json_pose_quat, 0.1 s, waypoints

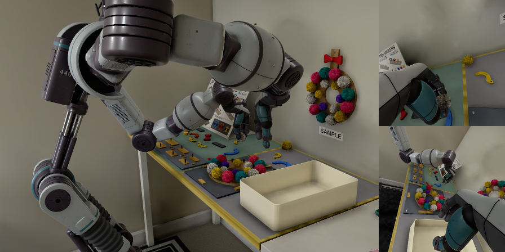R 439 -451 260, 0 0 -100, 50 86 0, 49, tips 21 23 153, 33 93 154, 9 93 154. L 676 19 96, 1 1 -100, -87 -48 -1, 23, tips 20 -37 152, 33 -80 154, 9 -81 153. Base. Camera -213 -1272 620, 42 86 -29, 89 -45 -5
{"right": {"position": [0.439, -0.451, 0.260], "rotation": [0.003, -0.261, -0.965, -0.001], "gripper": 0.049, "thumb": [0.021, 0.023, 0.153], "index": [0.033, 0.093, 0.154], "middle": [0.009, 0.093, 0.154]}, "left": {"position": [0.676, 0.019, 0.096], "rotation": [0.005, -0.861, 0.508, -0.003], "gripper": 0.023, "thumb": [0.020, -0.037, 0.152], "index": [0.033, -0.080, 0.154], "middle": [0.009, -0.081, 0.153]}, "base": [0.000, 0.000, 0.000]}

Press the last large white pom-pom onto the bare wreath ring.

{"right": {"rotation": [0.002, -0.258, -0.966, 0.002], "thumb": [0.022, 0.024, 0.153], "index": [0.033, 0.092, 0.154], "middle": [0.009, 0.092, 0.154]}, "left": {"position": [0.635, -0.017, 0.096], "rotation": [0.004, -0.875, 0.483, 0.001], "gripper": 0.009, "thumb": [0.024, -0.056, 0.146], "index": [0.032, -0.069, 0.151], "middle": [0.008, -0.074, 0.151]}}
